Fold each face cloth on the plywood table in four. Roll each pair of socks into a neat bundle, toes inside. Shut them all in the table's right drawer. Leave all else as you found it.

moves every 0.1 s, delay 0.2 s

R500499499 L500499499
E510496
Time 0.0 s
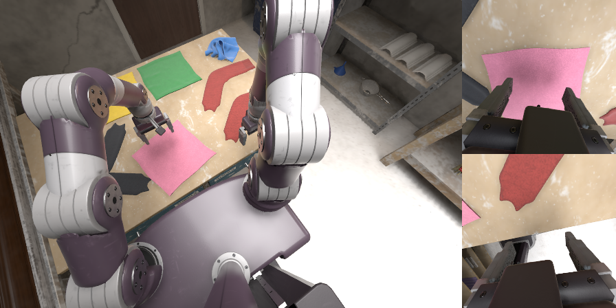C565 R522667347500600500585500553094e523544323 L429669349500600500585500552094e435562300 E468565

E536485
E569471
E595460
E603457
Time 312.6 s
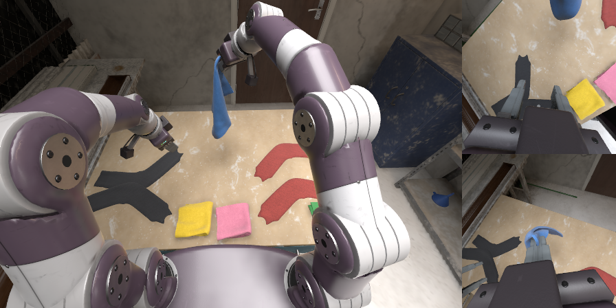C552 R494579401460571558582500557003e536546301 L449621358506591541565528430050e451534274 E500552

hold
hold
hold
hold
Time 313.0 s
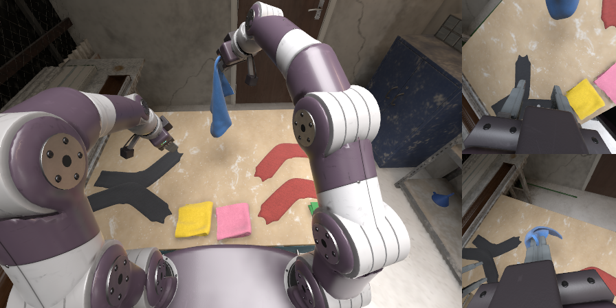C552 R494579401460571558582500557003e536546301 L449621358506591541565528430050e451534274 E500552

hold
hold
hold
hold
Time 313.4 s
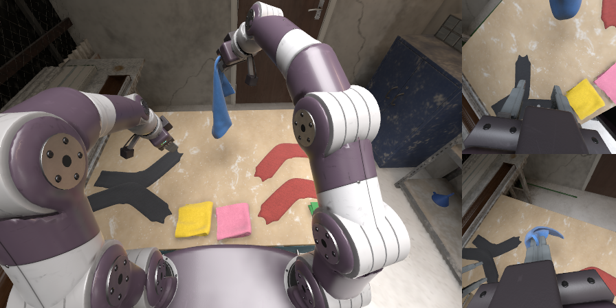C552 R494579401460571558582500557003e536546301 L449621358506591541565528430050e451534274 E500552

hold
hold
hold
hold
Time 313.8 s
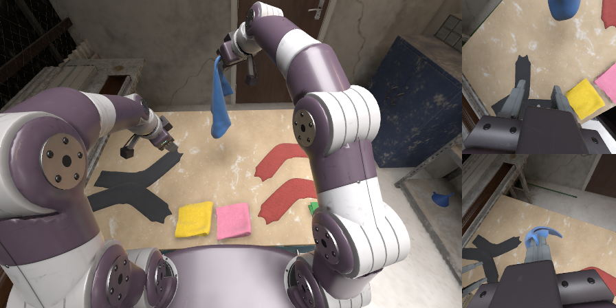C552 R494579401460571558582500557003e536546301 L449621358506591541565528430050e451534274 E500552

hold
hold
hold
hold
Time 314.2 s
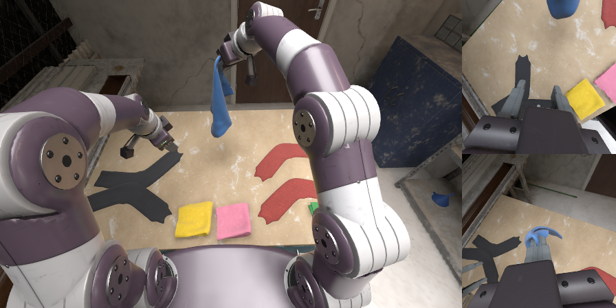C552 R494579401460571558582500557003e536546301 L449621358506591541565528430050e451534274 E500552

hold
hold
hold
hold
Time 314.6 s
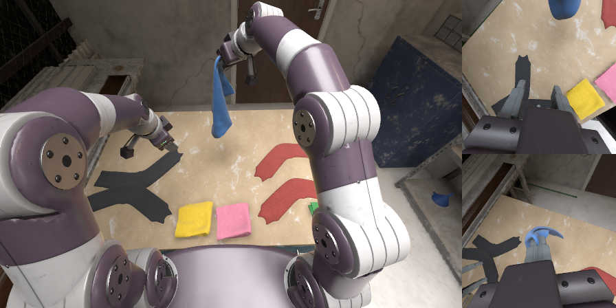C552 R494579401460571558582500557003e536546301 L449621358506591541565528430050e451534274 E500552

hold
hold
hold
hold
hold
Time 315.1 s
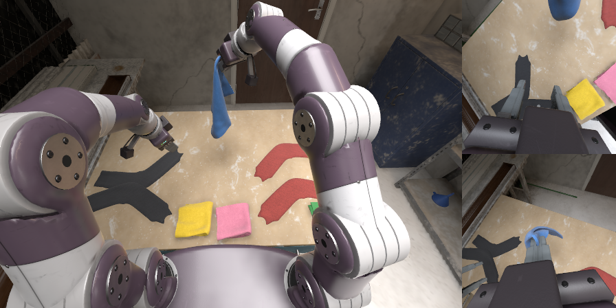C552 R494579401460571558582500557003e536546301 L449621358506591541565528430050e451534274 E500552

hold
hold
R502499498501498498500 L501500499500500499500
R503500497503495496500 L501500500
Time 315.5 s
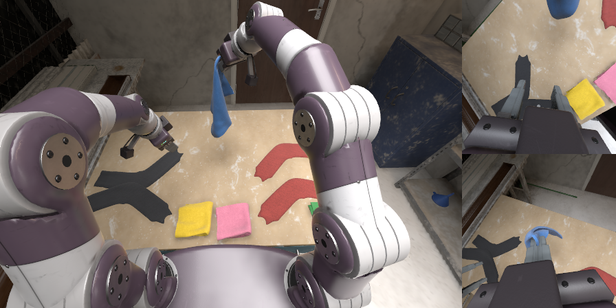C552 R494579401460571558582500557003e536546301 L449621358506591541565528430050e451534274 E500552

R504501496504493494500 L502501501500501498500
R505501495505492492500 L502501501501501497500
R506500495505491491500 L502502501501501496500
R506501495505490490500 L502502501501501496500e498499505
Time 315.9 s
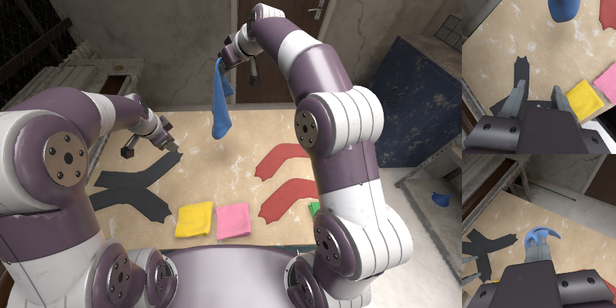C552 R495580400460571558577492563003e536546300 L450622359509591541565526429050e451535275 E500552

R506502495505490490500 L502501502501501497500
R506502495505490491500 L502501502501501497500
R506502495506490491500 L503502501501501497500
R505501495506490491500 L503502501501501497500
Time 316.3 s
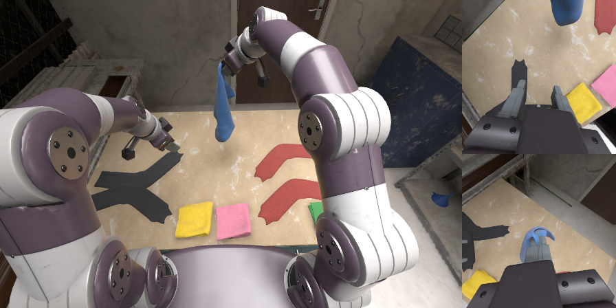C552 R498581398462572558565476572003e537545298 L451624360514590542566523428050e450535277 E500552

R505501494505490491500 L503502501501501496500
R506501494505490491500 L503502502501501496500
R506502495505490491500 L503501502501501497500
R506502495505490490500 L503501501501501497500
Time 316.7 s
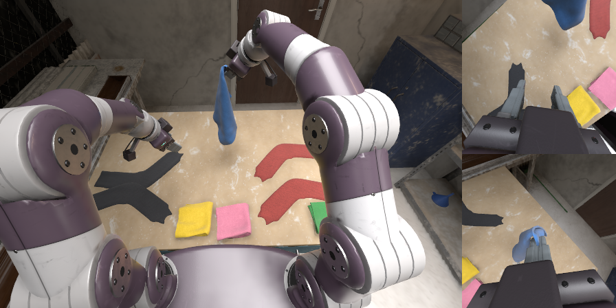C552 R500582396463573558549462578003e538544296 L452625361520588543566520427050e450536278 E500552

R506501495506490490500 L503501501501501497500
R505501495506490491500 L503501501501501496500
R505502494505490491500 L504502501501502496500
R506502494505490491500 L504502502501502497500
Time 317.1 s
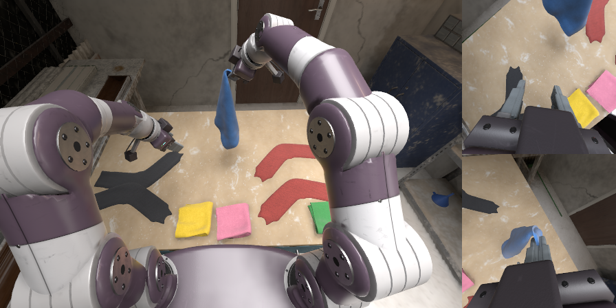C552 R502583395465573559530449581003e539543293 L453626362525587543565518427050e449537280 E500552

R506502495505490491500 L503501502501501497500
R506502495504490491500 L503502501501501497500
R506502495504490490500 L504502501500501497500
R506502495504490491500 L504501501500501497500
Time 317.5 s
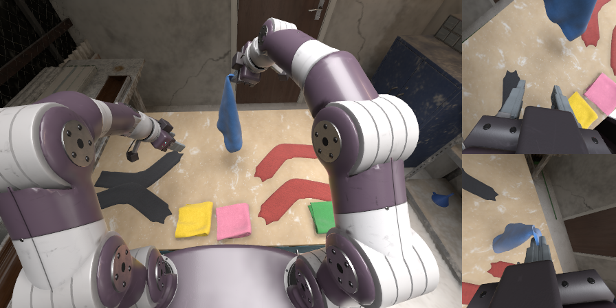C552 R505585393466573559510441580003e540543291 L454627363530585544565516425050e448538282 E500552

R506502494504490491500 L504501501500501497500
R506502494504490491500 L504502501500502496500
R506503494504490490500 L504502501500502496500
R506502494504489490500 L504501501500501497500
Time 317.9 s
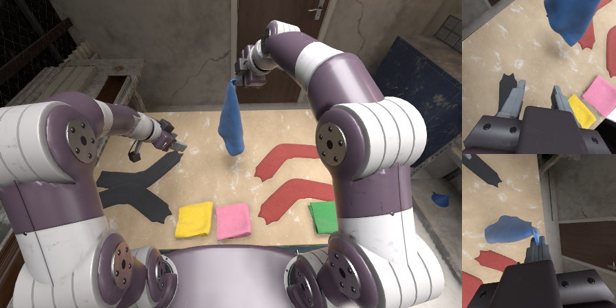C552 R507586391468575558490436576003e540543290 L456628364535583543564512424050e447540284 E500552

R506502494504489491500 L504501501500501497500
R506503494504490491500 L505502501500501497500
R506503494504490490500 L505502501500501497500
R506502494504490490500 L505501501500502497500
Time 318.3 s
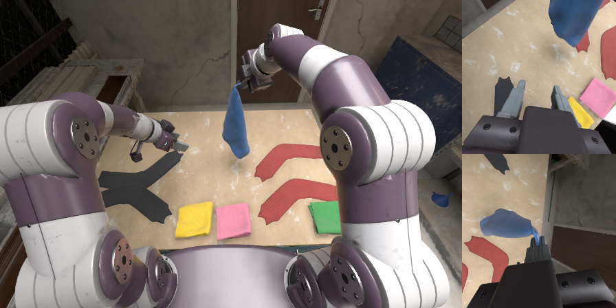C552 R510588389469576558469435569003e541542288 L458629365540581542563509423050e447541286 E500552

R506502494504490491500 L505501501500502497500
R506502494504490491500 L505501502500501497500
R506503494504489491500 L505502501500501497500
R506502495504489491500 L505501501500502497500
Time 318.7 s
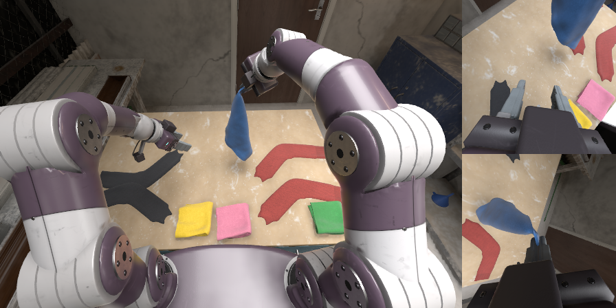C552 R512589387472576558449437559003e542542285 L460630366545580541561506421050e446542288 E500552

R506502495504490491500 L505501502501502497500
R506503494504490490500 L506501501500501497500
R506503494504490490500 L506501501500501496500
R506502494504490491500 L505501501500501497500
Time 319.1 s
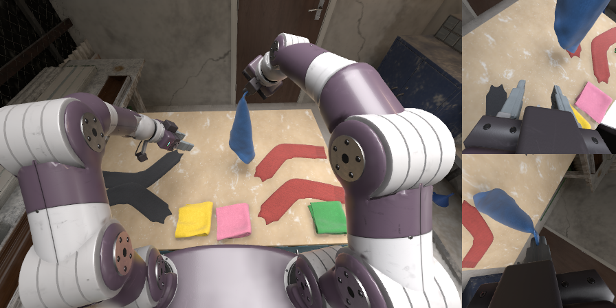C552 R514591385473577558432442545003e543542283 L462631367549577539559503420050e445544291 E500552

R505502495503492493500 L504501501500501498500
R504501496502494495500 L504500500500501498500
R502500497501497497500
R501500498501499499500
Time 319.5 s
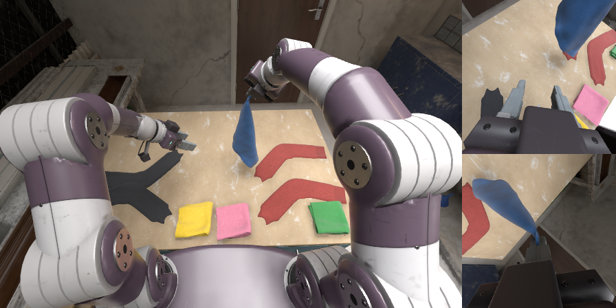C552 R517592383475577559420449533003e543541281 L464632368553576538558500419050e445545293 E500552

R500499499
hold
hold
hold
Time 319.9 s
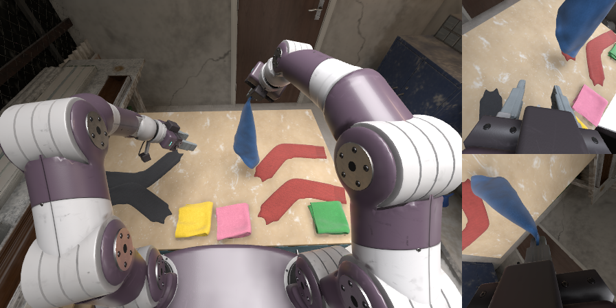C552 R517592383475577559419450531003e543541281 L464632368554575538558500418050e445545293 E500552

hold
hold
hold
hold
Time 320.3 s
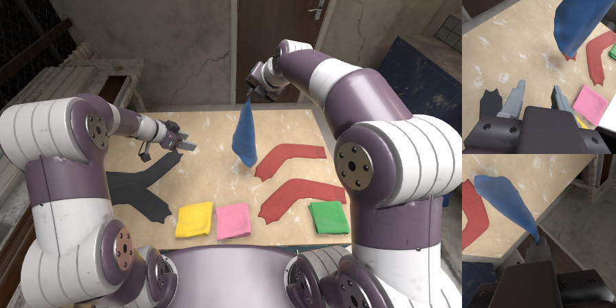C552 R517592383475577559419450531003e543541281 L464632368554575538558500418050e445545293 E500552

hold
hold
hold
hold
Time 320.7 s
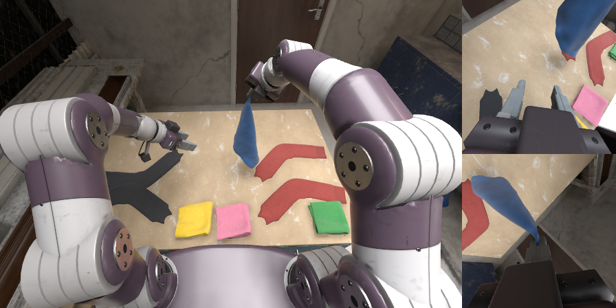C552 R517592383475577559419450531003e543541281 L464632368554575538558500418050e445545293 E500552

hold
hold
hold
hold
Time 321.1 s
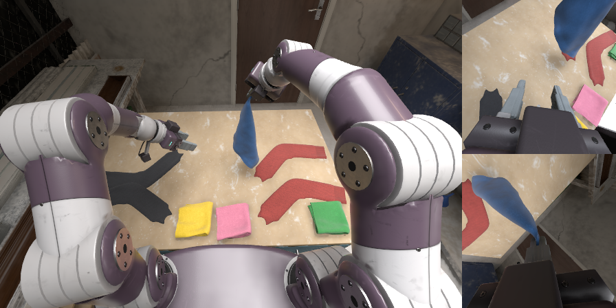C552 R517592383475577559419450531003e543541281 L464632368554575538558500418050e445545293 E500552

hold
hold
hold
hold
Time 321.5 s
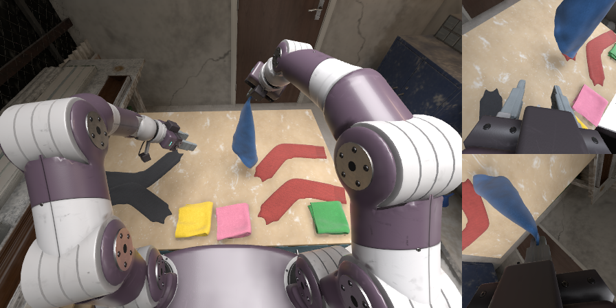C552 R517592383475577559419450531003e543541281 L464632368554575538558500418050e445545293 E500552

hold
hold
hold
hold
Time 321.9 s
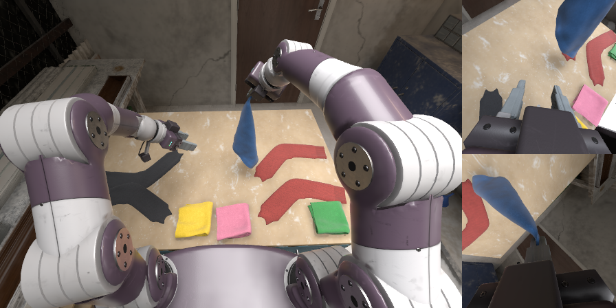C552 R517592383475577559419450531003e543541281 L464632368554575538558500418050e445545293 E500552

hold
hold
hold
hold
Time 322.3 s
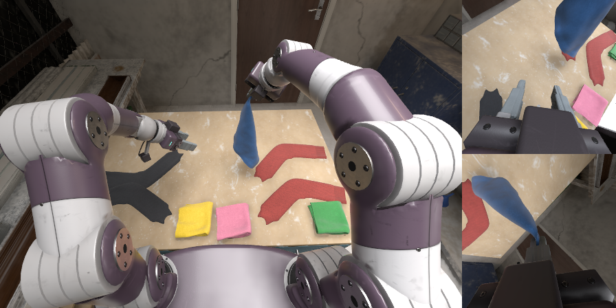C552 R517592383475577559419450531003e543541281 L464632368554575538558500418050e445545293 E500552

hold
R496500504500502502500 L497500498499499501500
R491501510500505504500e496498511 L492501497498499502500e500501500
R485502517500508507500e497498507 L488502497497498504500e498499500
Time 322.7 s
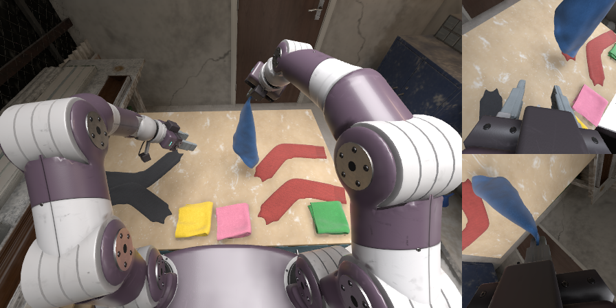C552 R517592383475577559419450531003e543541281 L464632368554575538558500419050e445545293 E500552

R481502521501510509500e492505519 L485503496497498505500
R480504523500511509500 L484504495497497505500
R481504524500512510500 L484505495496497505500
R482504524501512510500 L484505496496497506500
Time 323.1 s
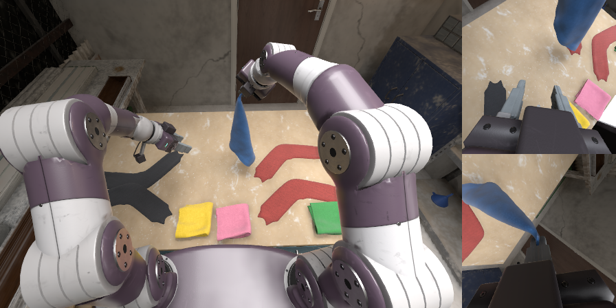C552 R510595392475574562430442541003e541543287 L458634367548580536560500420050e444546293 E500552

R483505524501511510500 L484505497496497506500
R483506523500511510500 L485505497496498505500
R483506524500511510500 L485505497496498505500
R482507526499511511500 L485506498496497505500
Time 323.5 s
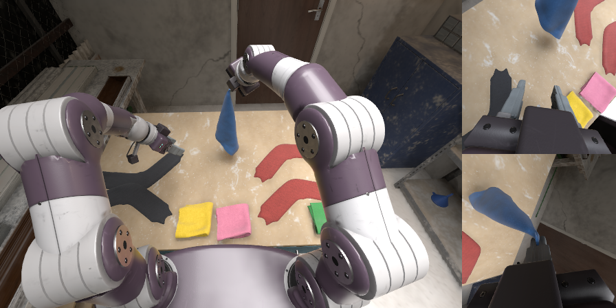C552 R502597402476571566447433552003e536548297 L451637366540586533564500423050e443545293 E500552

R481508528499511511500 L485507499496496506500
R482509529499511511500 L485508499497497506500
R483509528499510511500 L486508498497497505500
R486510524498510511500 L486508498497497505500
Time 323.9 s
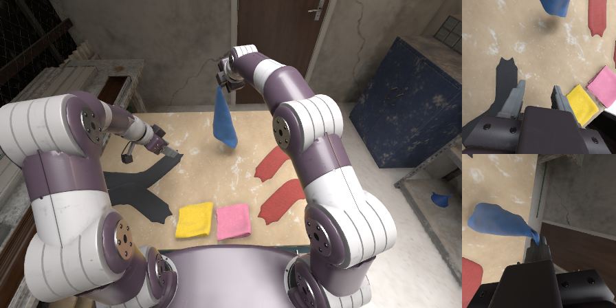C552 R494601414476569568467428561003e531555308 L444640365531590530567501426050e442546295 E500552

R489512519498510511500 L487508499497497506500
R493514511498509510500 L488507499497497505500
R497516503496508508500 L489506499497496505500
R500518494495507505500 L490506498496496505500
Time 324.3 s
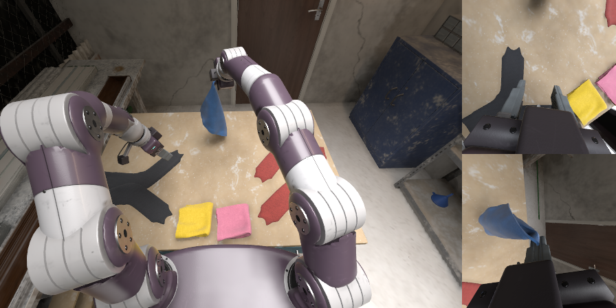C552 R488607424475568569488427568003e526565318 L438644365523594527571503429050e441547297 E500552

R501521488493506503500 L491506498496497504500
R501524483492505502500 L491505499496497504500
R501526480492505502500 L491505499496497504500
R501527478492505502500 L492505499497497504500
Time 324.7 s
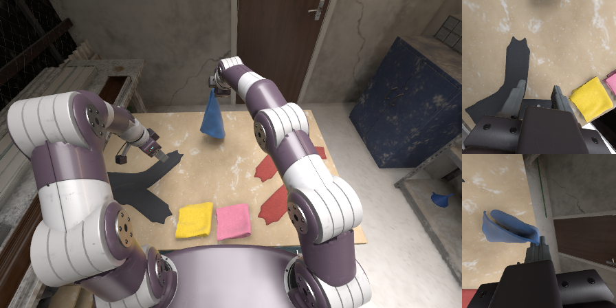C552 R487616422477572565500433574003e525568319 L433647365516596522574503433050e440548300 E500552

R501525478492504501500 L493505499497497504500
R502524478493503500500 L494504499497497503500
R502524479493501499500 L495504498497497502500
R501524477493500498500 L495504499498497502500
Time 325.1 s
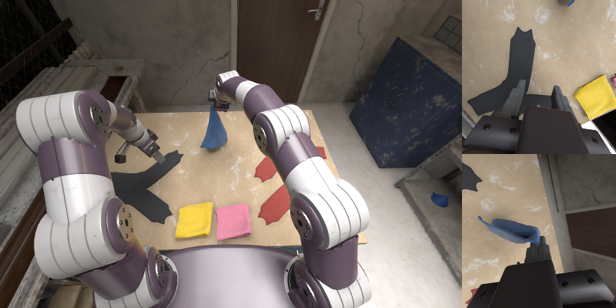C552 R487628413479578558507442581003e524567316 L429650365510598517577504436050e439550303 E500552

R501523476493500498500 L495504499498498502500
R501523475493500497500 L495503499498498502500
R501523475493500497500 L496503499498498501500
R501522475493500498500 L497503499498498501500
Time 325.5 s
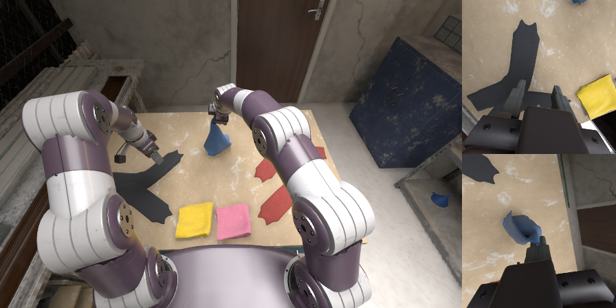C552 R487638404482584551505450586003e524566314 L427652365507599514579503439050e439551305 E500552

R501522474493500498500 L497503499498498502500
R501522473493500498500 L498502499498498502500
R501522473493500497500 L498502499498498502500
R501521474493500497500 L499502498499498501500
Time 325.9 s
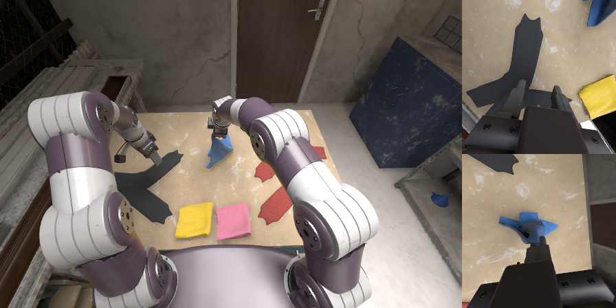C552 R487649393485590542504458591003e522566312 L425654365504599511581503441050e438553307 E500552

R501521473493500498500 L500502499499498501500
R501521473493500498500 L501502499499498501500
R502522472493500498500 L501501499
R501521473493500498500 L501501499500499501500
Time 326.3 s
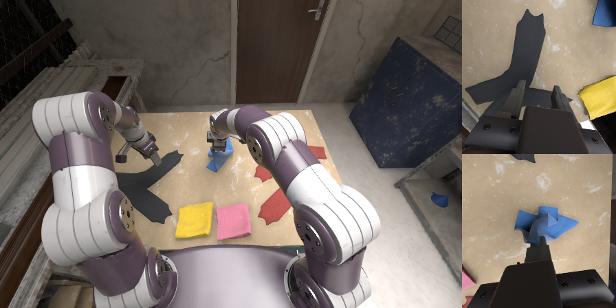C552 R487659382489594533503467594003e521567310 L424655365502600509583503444050e438554308 E500552

R501521472494500498500 L501501499500498501500
R501521472494500498500 L501501499
R501520472493500498500 L501501499500499500500
R501519473493500498500 L501501499500499500500
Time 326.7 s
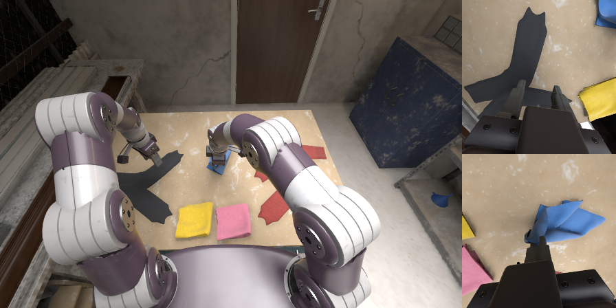C552 R487669370492597524502476597003e519569309 L424656365501600508584503446050e438554309 E500552

R501517475494500498500 L501501499500498501500
R501517476494500498500 L501502499
R501515477494500498500 L501502499500499500500
R501514478494500498500 L501502499500499500500
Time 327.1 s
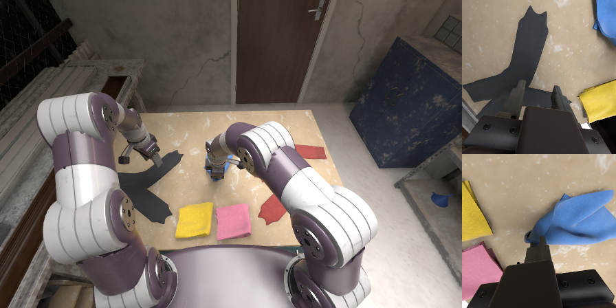C552 R487677359495599515501485599003e517571308 L424657365500600508585504448050e438555309 E500552

R501513478494500498500 L501502499500498501500
R501513479494500498500 L501502499
R501511481494500498500 L501502499500499501500
R501509484495500499500 L501502499
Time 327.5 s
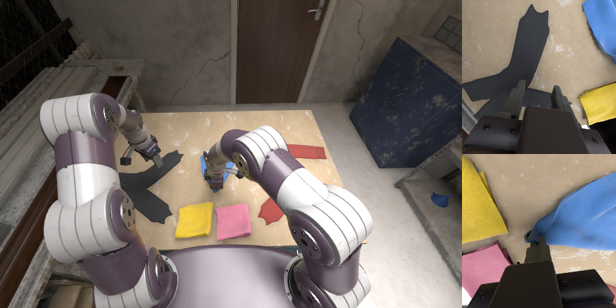C552 R487684350498600506501494600003e514573308 L424659365500600508586504450050e439556310 E500552

R501506489497500499500 L501501499500499500500
R501502494498500500500
hold
hold
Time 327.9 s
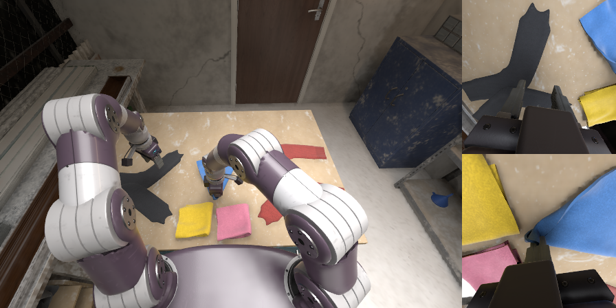C552 R487688344500600500501500600003e512576308 L424660365499600508587504451050e439556311 E500552

hold
R501499499500500502500 L505501501501502500495
R502499499501501505500 L509503503502504499500
R503498499502502509500 L514505505502506498500
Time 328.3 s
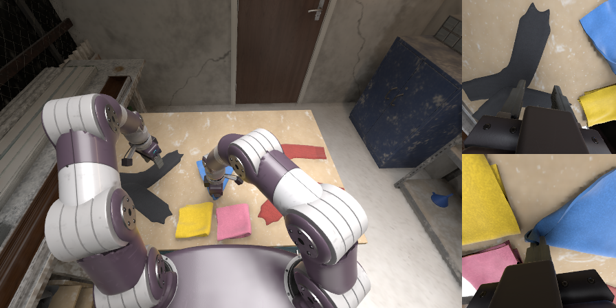C552 R487687344499600500501500600003e512576308 L424660365499600508587505451047e439556311 E500552

R503498498502503512500 L517506507503508497500
R503498499502503513500 L518507508504509497500
R503498499502503512500 L518507508504509497500
R503497499502504512500 L518507509503510497500
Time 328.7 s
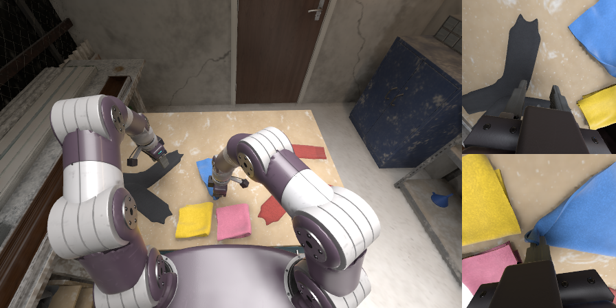C552 R487687344485599503504498600003e517574307 L430663368504599511581504442045e440558312 E500552

R503497499502504513500 L519507508503510497500
R503497500502503513500 L519507508504509497500
R503497500502503513500 L518507508504509496500
R503497499502503512500 L518507508504509496500
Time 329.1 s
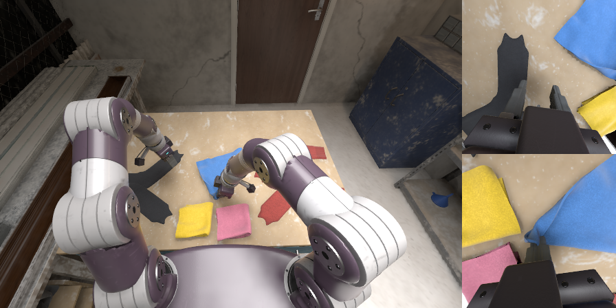C552 R488686344468594507510496599003e524574304 L438667372510598515572503431045e442561315 E500552

R503497499502503512500 L518507508504509497500
R503497499502504513500e514509491 L518508508503509497500
R503496499502504512500 L517507508503509497500
R502497499502502510500e509505498 L515505506503507497500
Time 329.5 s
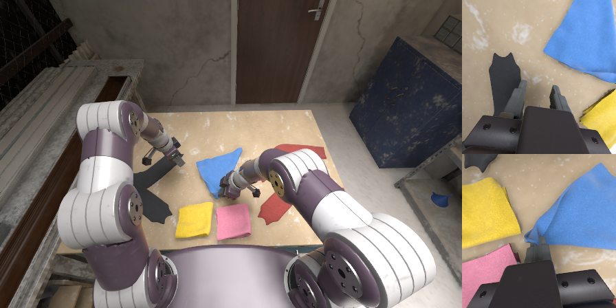C552 R490685344451587512516495599003e532579299 L446670376517597518562503422045e443564317 E500552

R501497499502502507500 L511502504503505498500
R501499499501501504500 L505501501
hold
hold
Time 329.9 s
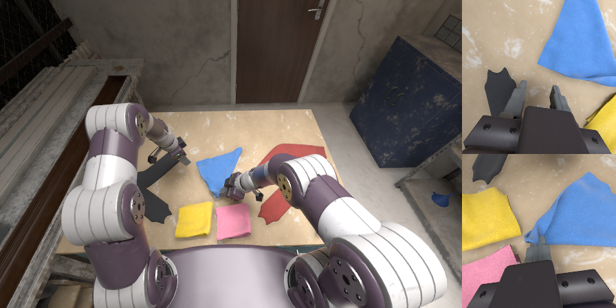C552 R490683344441579516520495598003e536580296 L451672379522596519554504416045e444567319 E500552

hold
L504500501500503501503
L508502502500507502500
L512503503500511504496
L514504503500513505500
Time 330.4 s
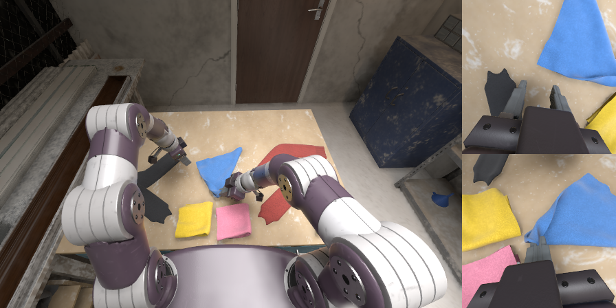C552 R490683344441579516520495598003e536581297 L452672379522596519553505415048e445567320 E500552

L515505504500515506500
L515506504500515506500
L514505504500515505500
L512505503500515505500
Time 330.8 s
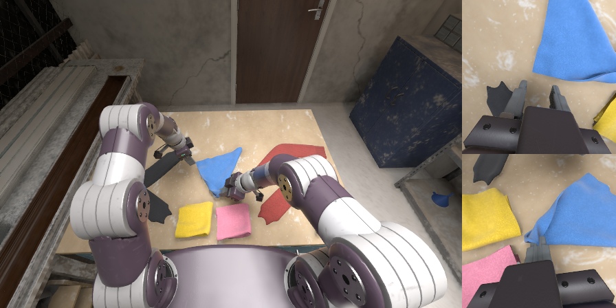C552 R490683344441579516520495598003e536581297 L457674381518597515535508407044e449570322 E500552

L510506503500514506500
L510507502500514506500
L509507502500514506500
L508506502500515505500
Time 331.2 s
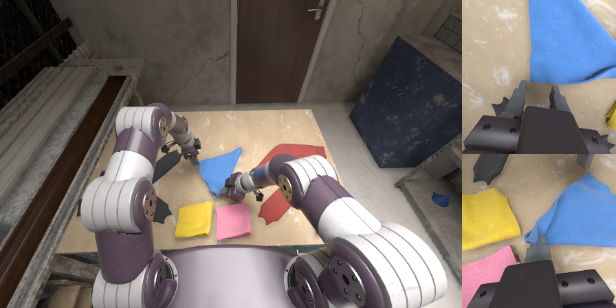C552 R490683344441579516520495598003e536581296 L463677383513599511513509401044e454573325 E500552

L507506502501515505500
L506508501500515506500
L504507501500515506500
L502507501500514505500
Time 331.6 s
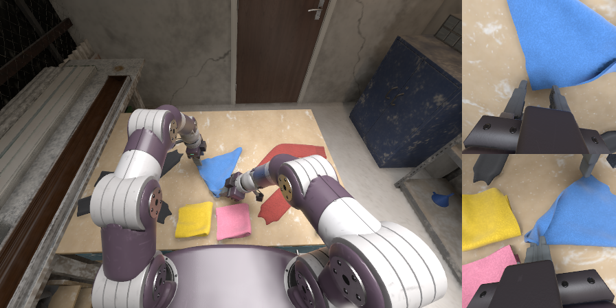C552 R490683344441579516520495598003e536581296 L466681384507599508489509401044e458577327 E500552

L501508501499509503500
L501509500498504502500
L501509499498502501500
L501509499497501501500
